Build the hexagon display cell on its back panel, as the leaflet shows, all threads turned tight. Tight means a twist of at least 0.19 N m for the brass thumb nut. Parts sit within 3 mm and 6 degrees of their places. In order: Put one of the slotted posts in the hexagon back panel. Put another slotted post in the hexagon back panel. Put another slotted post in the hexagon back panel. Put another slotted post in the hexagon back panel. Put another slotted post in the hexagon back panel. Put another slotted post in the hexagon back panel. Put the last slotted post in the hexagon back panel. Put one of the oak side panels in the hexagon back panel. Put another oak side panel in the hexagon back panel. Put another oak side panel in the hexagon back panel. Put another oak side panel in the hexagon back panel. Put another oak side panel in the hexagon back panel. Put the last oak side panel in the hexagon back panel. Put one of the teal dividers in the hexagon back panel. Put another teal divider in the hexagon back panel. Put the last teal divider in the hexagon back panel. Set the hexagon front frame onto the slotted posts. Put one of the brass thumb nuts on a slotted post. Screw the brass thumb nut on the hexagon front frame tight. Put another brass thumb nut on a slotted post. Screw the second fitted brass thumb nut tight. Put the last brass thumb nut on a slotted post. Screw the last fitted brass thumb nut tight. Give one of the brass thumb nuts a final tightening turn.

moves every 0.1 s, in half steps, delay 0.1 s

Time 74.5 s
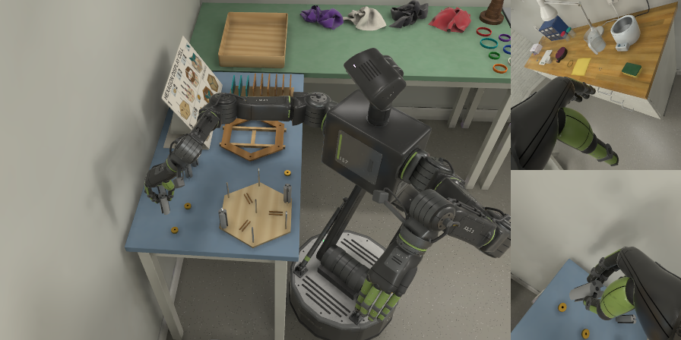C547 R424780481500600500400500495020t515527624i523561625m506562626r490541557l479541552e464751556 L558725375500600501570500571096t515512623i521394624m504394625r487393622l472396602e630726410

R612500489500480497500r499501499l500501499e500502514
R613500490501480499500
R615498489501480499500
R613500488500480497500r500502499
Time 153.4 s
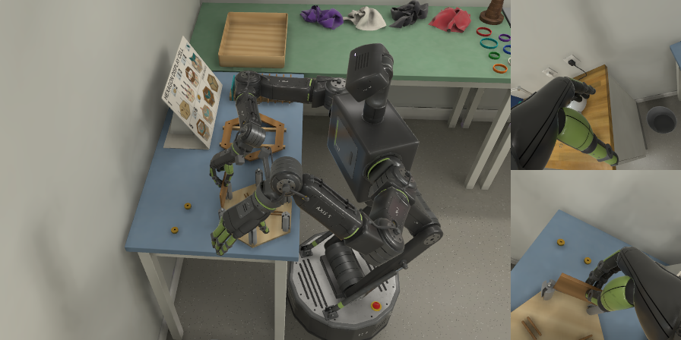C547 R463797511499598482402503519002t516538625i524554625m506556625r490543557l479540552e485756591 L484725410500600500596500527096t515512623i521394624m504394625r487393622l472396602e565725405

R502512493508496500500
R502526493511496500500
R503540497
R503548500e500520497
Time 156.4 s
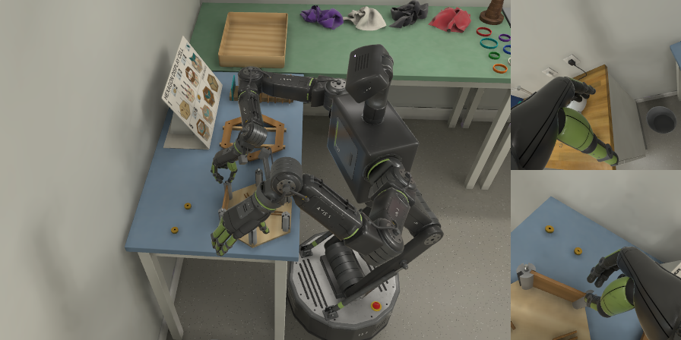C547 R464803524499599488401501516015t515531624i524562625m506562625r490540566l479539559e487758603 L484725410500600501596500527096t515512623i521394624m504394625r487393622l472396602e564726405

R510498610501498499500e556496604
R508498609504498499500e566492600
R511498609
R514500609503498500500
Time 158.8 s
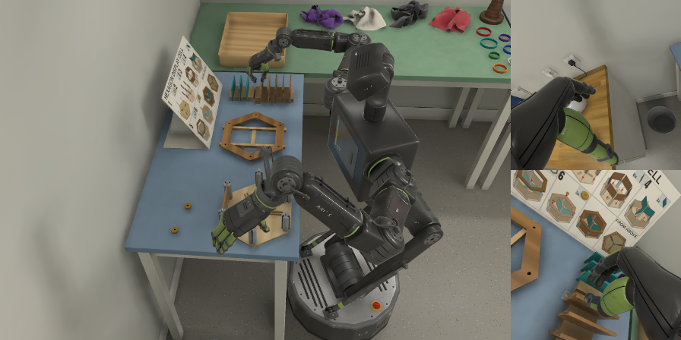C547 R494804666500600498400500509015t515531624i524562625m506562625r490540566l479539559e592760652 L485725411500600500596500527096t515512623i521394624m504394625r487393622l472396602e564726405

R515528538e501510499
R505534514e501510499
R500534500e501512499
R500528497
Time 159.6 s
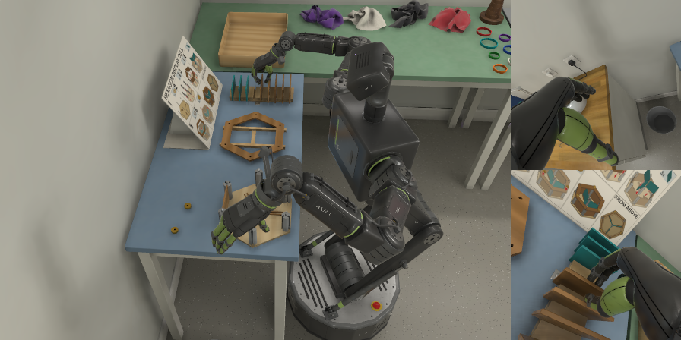C547 R496815673500600499400500509015t515531624i524562625m506562625r490540566l479539559e592763651 L485725411500600500596500527096t515512623i521394624m504394625r487393622l472396602e564725405

hold
hold
R500498497
R497496497501498499500t500504500i500496500m500496500
R494494494
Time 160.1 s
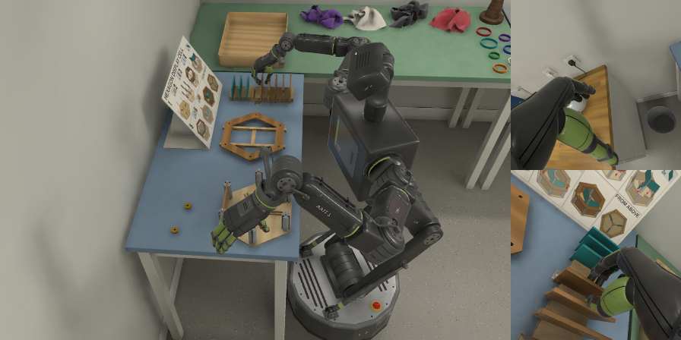C547 R496815673500600499400500509015t515531624i524562625m506562625r490540566l479539559e592763651 L485725411500600500596500527096t515512623i521394624m504394625r487393622l472396602e564725405

R494494494t500504500i500495500m500496500
Rt500504500i500495500m500495500
Rt500504500i500495500
Rt500504500i499495500m500495500
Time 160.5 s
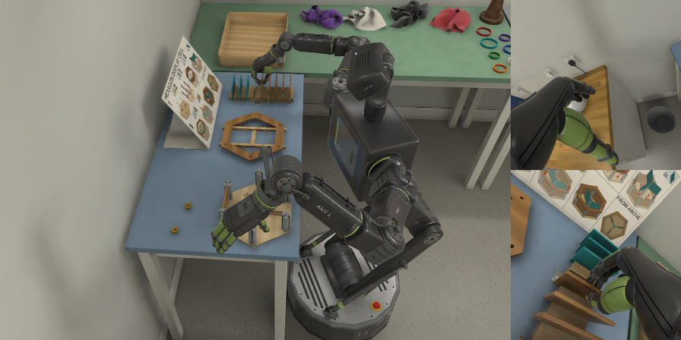C547 R495815672501600500400501508006t515536624i524556625m506557625r490540566l479539559e592762652 L485725411500600500596500527096t515512623i521394624m504394625r487393622l472396602e564725405

R501486499t500502500i499499500m500499500
R501466499t501506498i499498499m500498499r500500499l500500499
R500444497500498500500t501510496i499497498m499497498r500500497l500500497
R499424493i499496498
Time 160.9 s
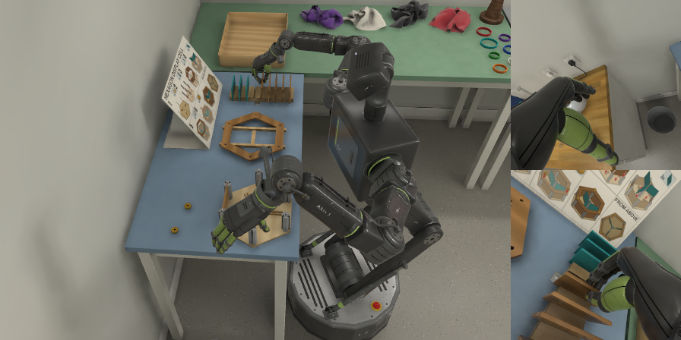C547 R495810672501600500400501508003t515537625i524555626m507555626r490540566l479539559e592761652 L485725411500600500596500527096t515512623i521394624m504394625r487393622l472396602e564725405

R497412483500494500500t501509497i499494498m500495498r500500497l501500497
R496404465500486500500r500500497l501501498e489488505
R492414443500476500500m500495498r500500497l501501498
R490436423500468500500r500500497l500500498
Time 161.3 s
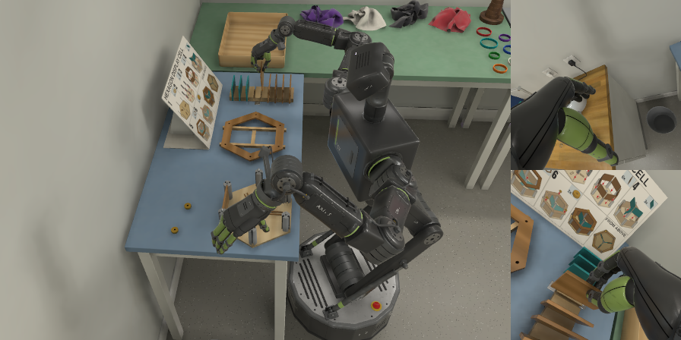C547 R495794668501600500400501502002t515538624i524554625m507555625r490540562l479540555e591758652 L485725411500600500596500527096t515512623i521394624m504394625r487393622l472396602e564725405

R489460414500464497500
R489480411500462497500r500501497l500500498
R489492411499462499500
R489496411499464499500
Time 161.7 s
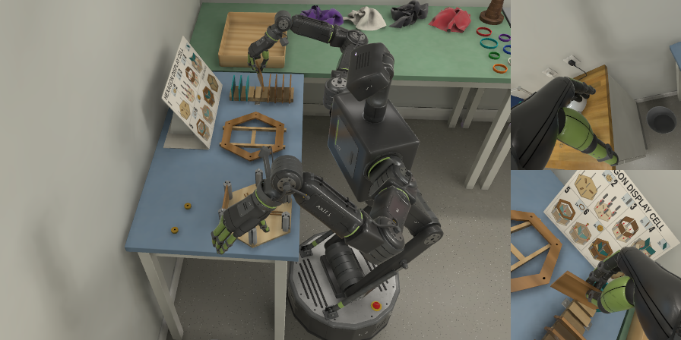C547 R493784651502600501403502476002t515537624i524554625m507554625r490541559l479540553e586757654 L485725411500600500596500527096t515512623i521394624m504394625r487393622l472396602e564726405

R489498411499464499500r499501498l500501499
R489498411499462499500e463506511
R490498412499462499500e456508509
R490498412499464499500
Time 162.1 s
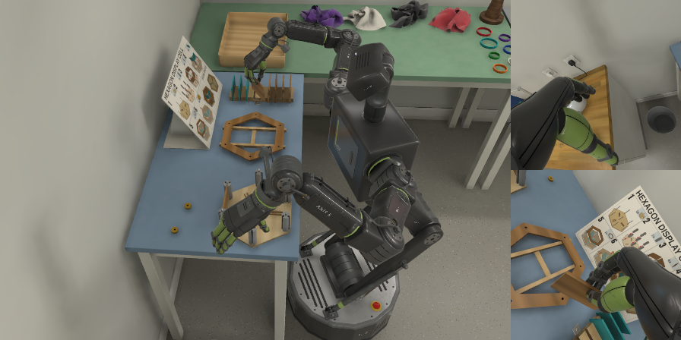C547 R490784631503600501413502450002t515537624i524554625m507554625r490542557l479541551e579757655 L485725411500600500596500527096t515512623i521394624m504394625r487393622l472396602e564726405

R489498411499464499500
R489498411500462500500
R490498412499462499500
R490498412499464499500
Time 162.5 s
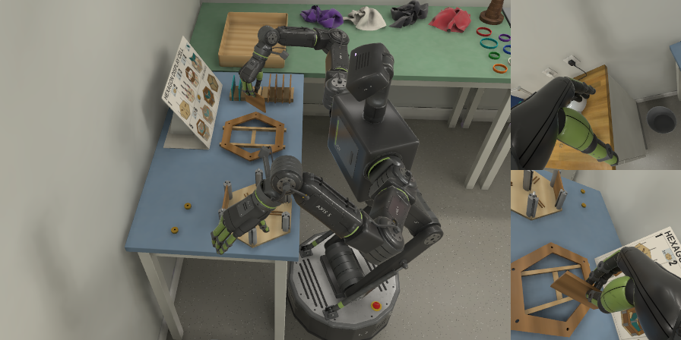C547 R488784612503600501431503428002t515537624i524554625m507554625r490542556l478541551e567757657 L484725411500600500596500527096t515512623i521394624m504394625r487393622l472396602e564726405

R490498412499464499500
R491498411497462500500
R491498411497462500500
R490498412499464499500
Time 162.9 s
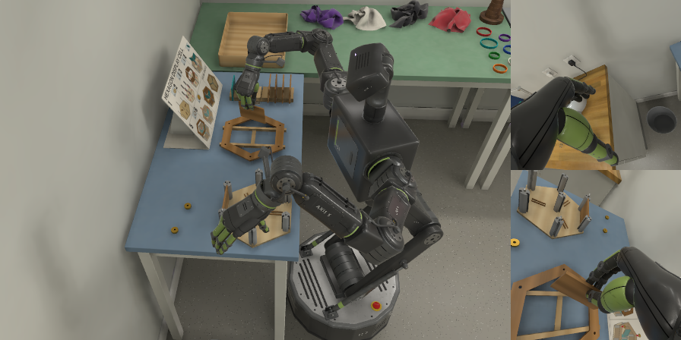C547 R485784590504600501457503410002t515537624i524554625m507554625r490542556l478541551e546756655 L484725411500600500596500527096t515512623i521394624m504394625r487393622l472396602e564726405

R490498412499464499500
R490498412499464499500
R490498412499464499500e412496458
R493498412497464500500e414490452
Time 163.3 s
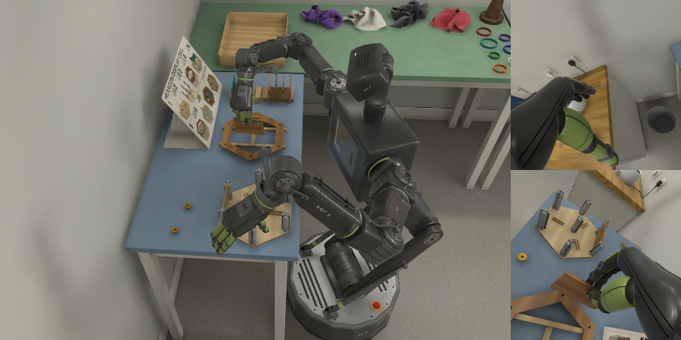C547 R483784574505600502480503402002t515537624i524554625m507554625r490542556l478541551e531756650 L484725411500600500596500527096t515512623i521394624m504394625r487393622l472396602e564726405

R493496412499462501500e415494446
R493498412499462499500
R490498412499464499500
R491500414499464499500
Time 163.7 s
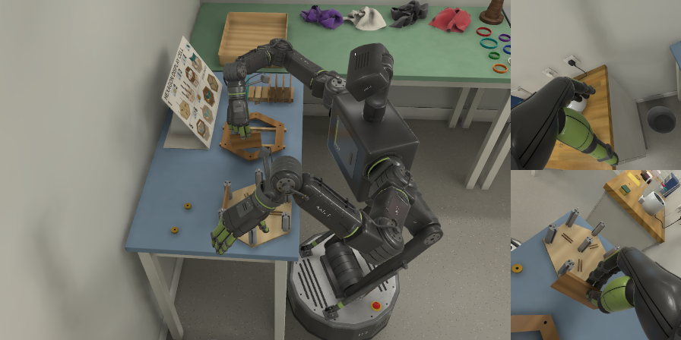C547 R481784554505600502509502400002t515537624i524554625m507554625r490542556l478541551e511755638 L484725410500600500596500527096t515512623i521394624m504394625r487393622l472396602e564726405

R493502418497466500500
R493504424497468500500m499494497r500501499l500501499
R494508439497474500500
R496518459499482499500
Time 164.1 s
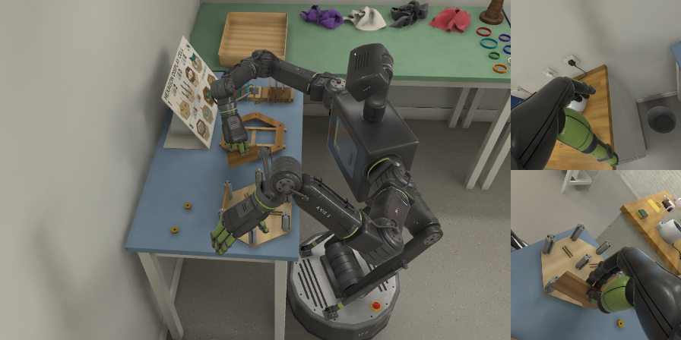C547 R479785536506600503534501406002t515537624i524554625m506554625r490542556l478541551e496756621 L484725410500600500596500527096t515512623i521394624m504394625r487393622l472396602e564726405

R500526477500490500500e485508476
R500526492499496501500e496506493
R501518501
hold
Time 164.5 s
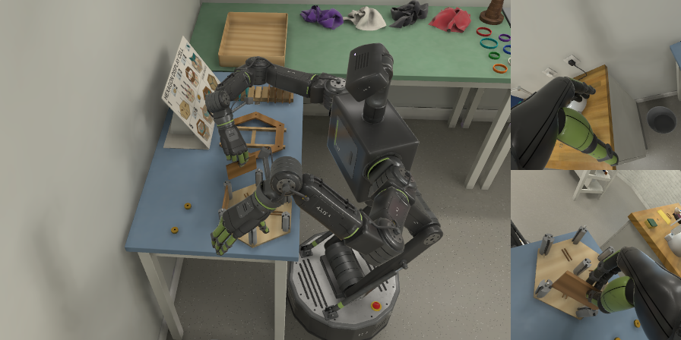C547 R478790529506600503543500410002t515537624i524554625m506554625r490543556l478542550e493758615 L484725410500600500596500527096t515512623i521394624m504394625r487393622l472396602e565725405

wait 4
R503498500
hold
hold
R501498501
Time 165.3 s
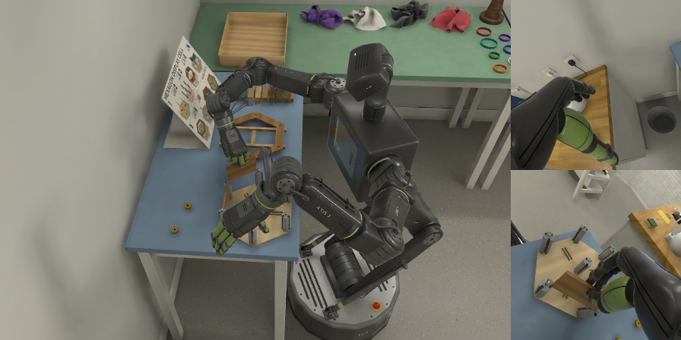C547 R478791529506600502543500410002t515537624i524554625m506554625r490543556l478542550e493758615 L484725410500600500596500527096t515512623i521394624m504394625r487393622l472396602e565725405

hold
Rt500509498
Rl501500501
Ri499496499
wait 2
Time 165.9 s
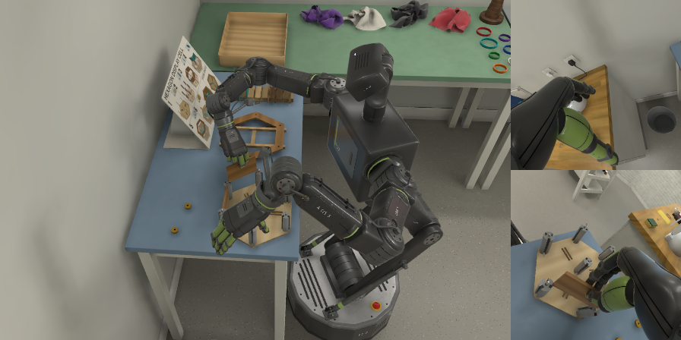C547 R478791529506600502543500410002t515537625i524554626m506554625r490543556l478542551e493758615 L484725410500600500596500527096t515512623i521394624m504394625r487393622l472396602e565725405

Ri499495498
hold
hold
hold
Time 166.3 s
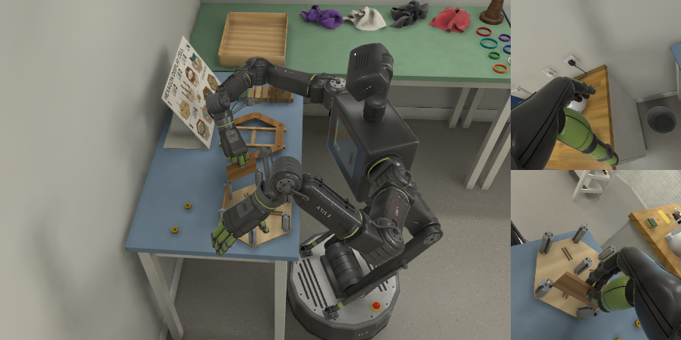C547 R478791529506600502543500410002t515537625i524554626m506554625r490543556l478542551e493758615 L484725410500600500596500527096t515512623i521394624m504394625r487393622l472396602e565725405

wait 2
R501500501
R503504503503502500500
R504506504
R506504503500502500500
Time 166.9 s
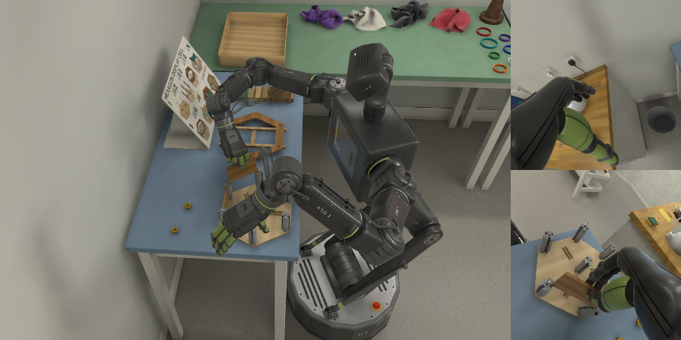C547 R478792530506600504542501409002t515537625i524553626m506554625r490543556l478542551e493758615 L484725410500600500596500527096t515512623i521394624m504394625r487393622l472396602e565725405

R503504503
R501506501
R500506500
R499504499
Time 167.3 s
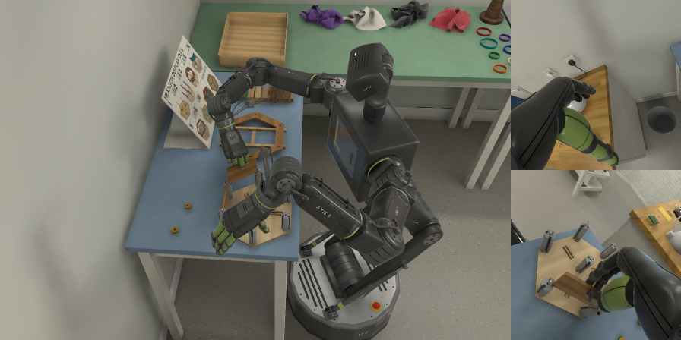C547 R478794530506600503542501409002t515537625i524554626m506554625r490543556l478542551e493759616 L484725410500600500596500527096t515512623i521394624m504394625r487393622l472396602e565725405

R497504500
R499506501
R501506501
R501504501
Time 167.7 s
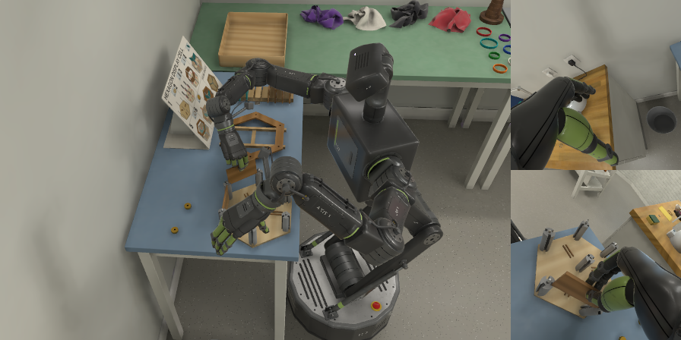C547 R478795530506600503542500409002t515537625i524554626m506554625r490543556l478542551e493760615 L484725410500600500596500527096t515512623i521394624m504394625r487393622l472396602e565725405

R501502501
hold
hold
hold
R510508504496500507500
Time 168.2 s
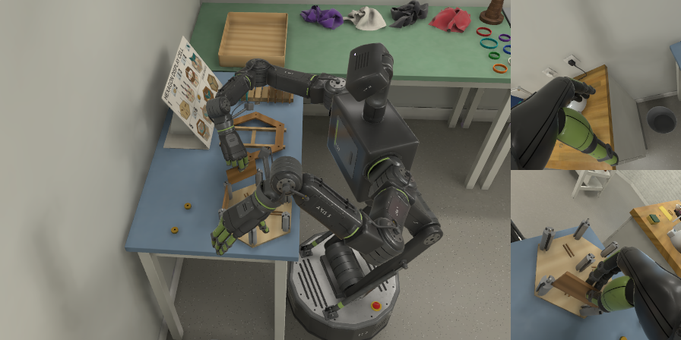C547 R478796530506600503542500409002t515537625i524553626m506554625r490543556l478542551e493760615 L484725410500600500596500527096t515512623i521394624m504394625r487393622l472396602e565725405

R513520507493500513500
R510534507494500511500
R506544503
R503548500
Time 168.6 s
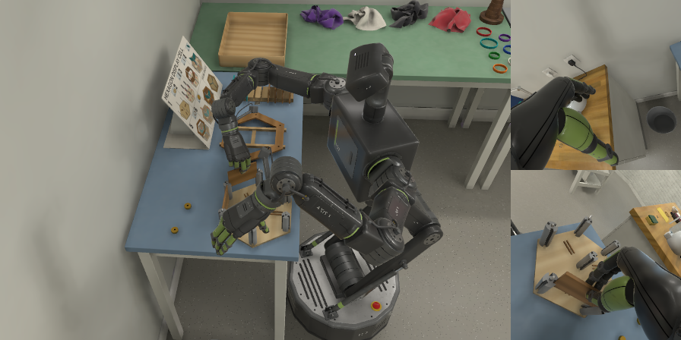C547 R479800530500600500541500409002t515537625i524553625m506554625r490543556l478542551e495762619 L484725410500600500596500527096t515512623i521394624m504394625r487393622l472396602e565725405

R501548501
R501540501e503510503
R501530501
R501518501
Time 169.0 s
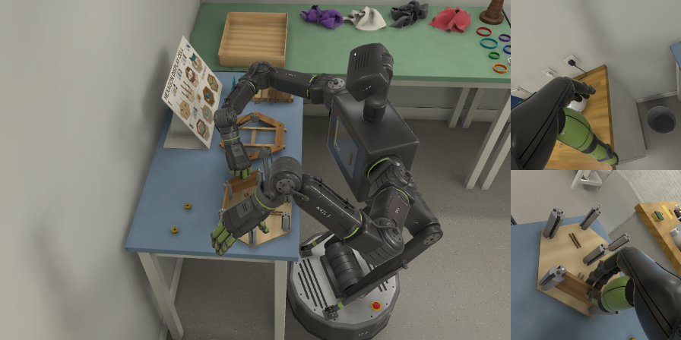C547 R479811530499600500542500409002t515537625i524553626m506554625r490543556l478542551e496766620 L484726410500600500596500527096t515512623i521394624m504394625r487393622l472396602e564725405

R503510503
R501502501
hold
hold
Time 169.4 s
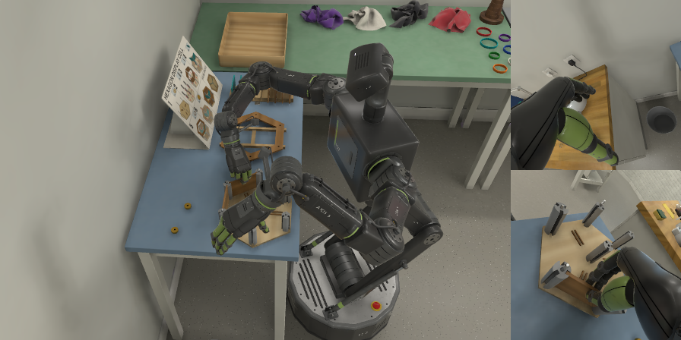C547 R479814530499600500542500409002t515537625i524553625m506554625r490543556l478542551e496767620 L484725410500600500596500527096t515512623i521394624m504394625r487393622l472396602e564725405

hold
Rt500505499i499498499m500497499
Rt501500500i500499500m500499500
Rt500498500i500502500m500502500
Rt500496500i500504500m500504500
Rt500494500i500509500m500508500r500499502l500499501
Rt500496500i500507500m500506500r500497503l501498505
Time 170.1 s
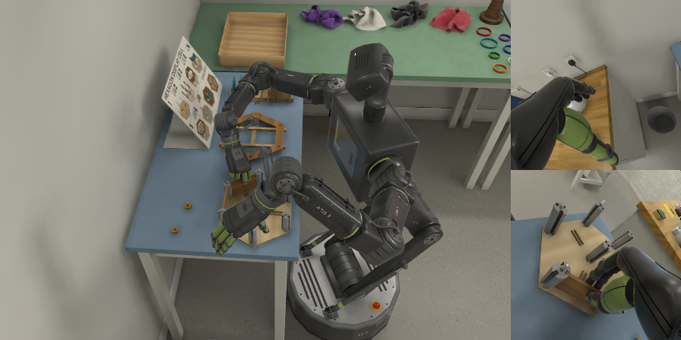C547 R479814530499600500542500409008t515534625i524557625m506557625r490543556l478542551e496767620 L484725410500600500596500527096t515512623i521394624m504394625r487393622l472396602e564725405

Rt500499500r500498506l500499503
Rr500499504l501498504
R503488500t500501499l501498503
R501470501r500500502
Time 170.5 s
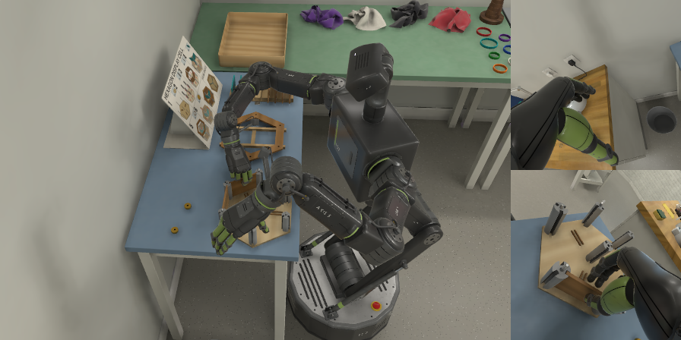C547 R479814530499600500542500409016t515531625i524562626m506562625r490540562l479540556e496767620 L484725410500600500596500527096t515512623i521394624m504394625r487393622l472396602e564725405

R501448504500502500500r500500502l500500502
R500430511500504500500r500500502
R498420527500512500500r500500502l500500501
R494422551500522500500r500500502l500500501
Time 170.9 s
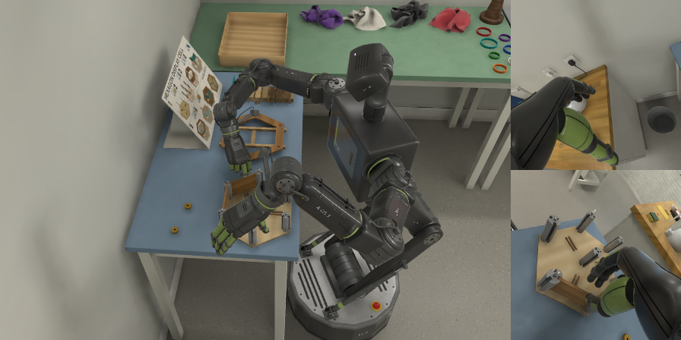C547 R478802532499600500539500408015t515532624i524562626m506562625r490540564l479539558e496764621 L484725410500600500596500527096t515512623i521394624m504394625r487393622l472396602e564725405

R489438569499530499500r500500502l500500501
R486460578499534499500e547478560
R486480580501534499500
R485492582501536499500
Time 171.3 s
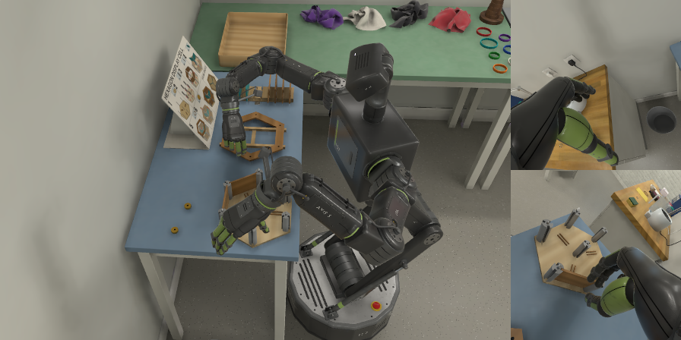C547 R476790547499600499517499401015t515532624i524562626m506562625r490540566l479539559e505758632 L484725410500600500596500527096t515512623i521394624m504394625r487393622l472396602e565726405

R486496580500536500500
R486498580500536500500
R486498580500536500500
R486498580500536500500
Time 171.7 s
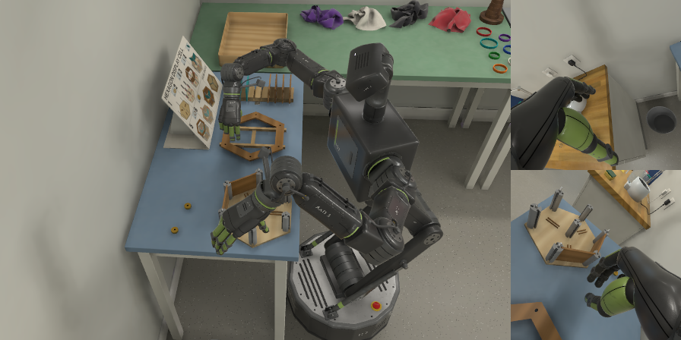C547 R471790567500600499486499401015t515532624i524562626m506562625r490540566l479539559e521757645 L484725410500600500596500527096t515512623i521394624m504394625r487393622l472396602e564725405

R486498580500536500500
R486498580501534499500
R486498580501534499500
R486498580500536500500
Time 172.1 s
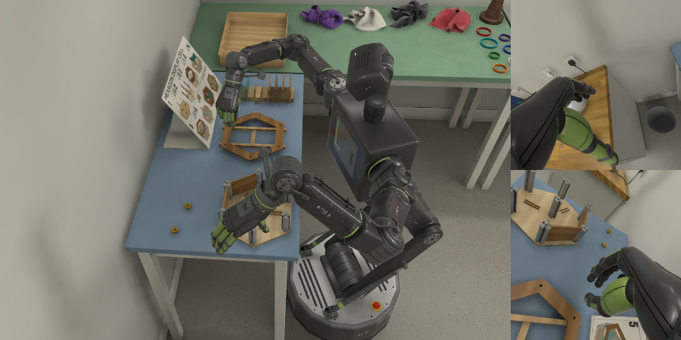C547 R468790582500600500464500407015t515532624i524562626m506562625r490540566l479539559e531757650 L484725411500600500596500527096t515512623i521394624m504394625r487393622l472396602e564726405

R486498580500536500500
R487498579500536500500
R487498579500536500500
R485496579500536500500
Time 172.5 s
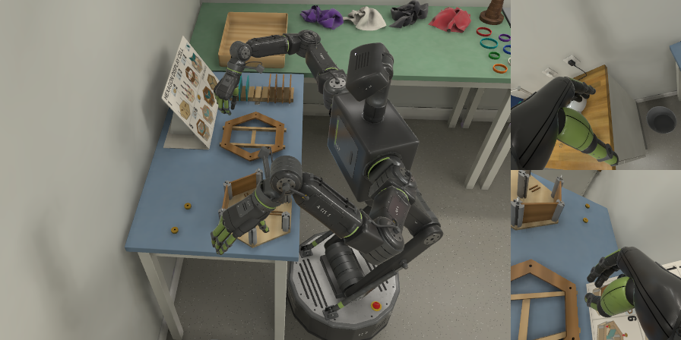C547 R465790600500600499439499420015t515532624i524562626m506562625r490540566l479539559e542756654 L484725411500600500596500527096t515512623i521394624m504394625r487393622l472396602e564725405

R485498579503536500500
R487498579503536500500e524502507
R487498579500536500500e524504505
R486496580500536500500e520502503
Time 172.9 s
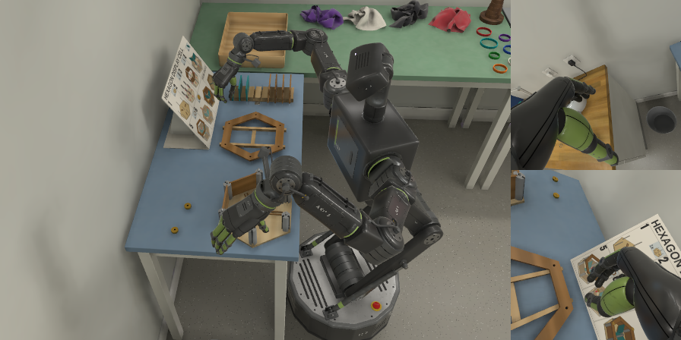C547 R461790617501600499420500440015t515532624i524562626m506562625r490540566l479539559e548755656 L484725411500600500596500527096t515512623i521394624m504394625r487393622l472396602e564725405

R487498579501536499500
R487498579503536500500
R486500578501534501500
R488500573501532501500
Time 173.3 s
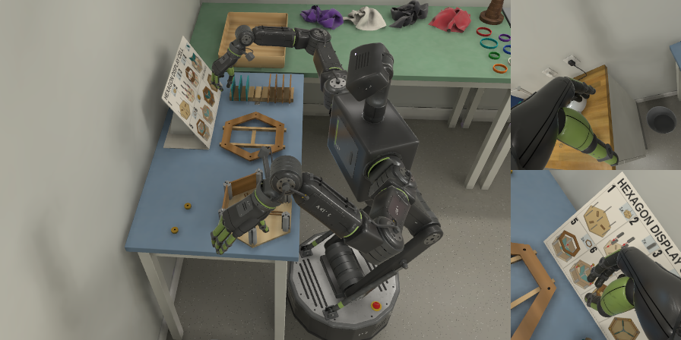C547 R458790635501600500407501464015t515532624i524562626m506562625r490540566l479539559e552755656 L484725411500600500596500527096t515512623i521394624m504394625r487393622l472396602e564726405

R489504566500530500500
R491506559500528500500
R494512545501522501500
R497518528503514500500
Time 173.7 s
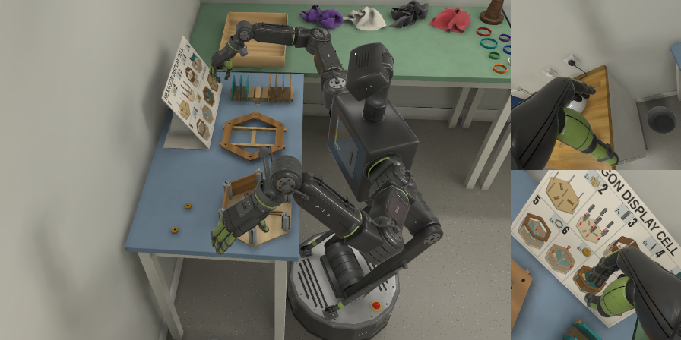C547 R455792649501600499401501485015t515532624i524562626m506562625r490540566l479539559e552755656 L484725411500600500596500527096t515512623i521394624m504394625r487393622l472396602e564726405

R498516516503508500500
R500508506
R503500500500500500500
hold
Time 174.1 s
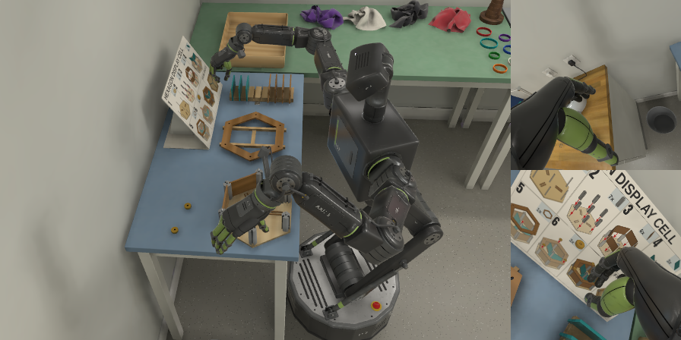C547 R454795653501600500400501490015t515532624i524562626m506562625r490540566l479539559e552755656 L484725411500600500596500527096t515512623i521394624m504394625r487393622l472396602e564726405

hold
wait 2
R503496494
hold
R503496497
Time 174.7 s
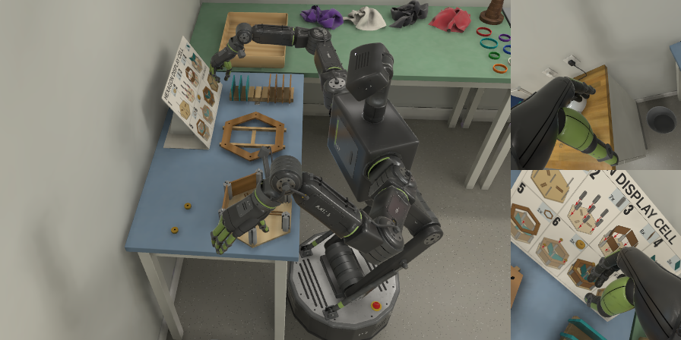C547 R454795652501600500401501490015t515532624i524562626m506562625r490540566l479539559e552755656 L484725411500600500596500527096t515512623i521394624m504394625r487393622l472396602e564726405

hold
hold
B497501497
B486504485
B471509469
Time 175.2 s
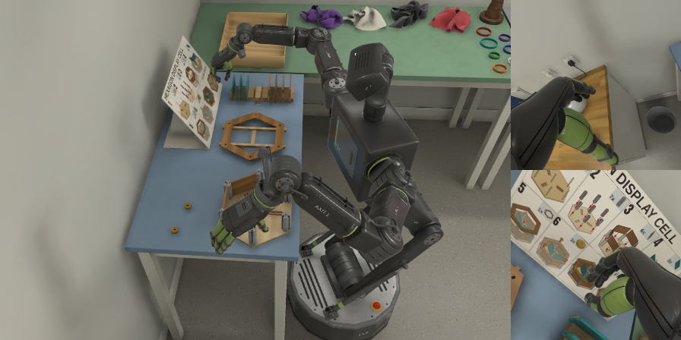C547 R455795653501600500400501491016t515532624i524562626m506562625r490540566l479539559e553755656 L484726411501600500597499526096t515512623i521394624m504394625r487393622l472396602e564726405

B459514456
B454515453
B458513457
B470510469
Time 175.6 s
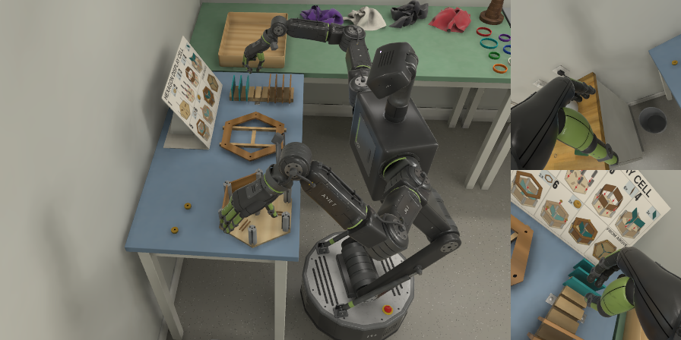C547 R493794668500600500400500504016t515532624i524562626m506562625r490540566l479539559e586754658 L491724424500600500599500514096t515512623i521394624m504394625r487393622l472396602e568726407

B487505485
hold
hold
hold
